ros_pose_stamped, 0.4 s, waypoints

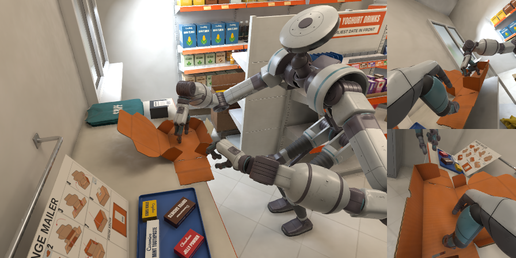R 752 -59 823, 1 0 -100, 56 83 0, 45, tips 21 13 153, 20 103 154, 9 54 91. L 679 254 893, 36 -57 -74, -40 62 -67, 28, tips 22 -24 153, 22 -91 155, 9 -54 93. Base. Camera 916 999 1509, -18 -84 -52, -97 23 -3
right_pose: {position: {x: 0.7518, y: -0.0587, z: 0.8225}, orientation: {x: 0.295, y: 0.955, z: 0.001, w: 0.004}}
right_gripper: {position: 0.0454}
right_thumb: {thumb_x: 0.0208, thumb_y: 0.0129, thumb_z: 0.1530}
right_index: {index_x: 0.0204, index_y: 0.1032, index_z: 0.1543}
right_middle: {middle_x: 0.0086, middle_y: 0.0543, middle_z: 0.0912}
left_pose: {position: {x: 0.6786, y: 0.2535, z: 0.8927}, orientation: {x: -0.263, y: 0.895, z: -0.346, w: 0.100}}
left_gripper: {position: 0.0280}
left_thumb: {thumb_x: 0.0216, thumb_y: -0.0244, thumb_z: 0.1533}
left_index: {index_x: 0.0220, index_y: -0.0913, index_z: 0.1548}
left_middle: {middle_x: 0.0086, middle_y: -0.0543, middle_z: 0.0928}
base: {forward: 0.0000, left: 0.0000, turn_left: 0.000}

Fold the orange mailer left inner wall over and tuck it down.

right_pose: {position: {x: 0.7516, y: -0.0597, z: 0.8012}, orientation: {x: 0.298, y: 0.955, z: -0.002, w: 0.000}}
right_gripper: {position: 0.0445}
right_thumb: {thumb_x: 0.0219, thumb_y: 0.0139, thumb_z: 0.1531}
right_index: {index_x: 0.0217, index_y: 0.1021, index_z: 0.1548}
right_middle: {middle_x: 0.0086, middle_y: 0.0544, middle_z: 0.0895}
left_pose: {position: {x: 0.6891, y: 0.2853, z: 0.8549}, orientation: {x: -0.264, y: 0.896, z: -0.343, w: 0.098}}
left_gripper: {position: 0.0277}
left_thumb: {thumb_x: 0.0215, thumb_y: -0.0248, thumb_z: 0.1531}
left_index: {index_x: 0.0218, index_y: -0.0914, index_z: 0.1548}
left_middle: {middle_x: 0.0085, middle_y: -0.0543, middle_z: 0.0925}
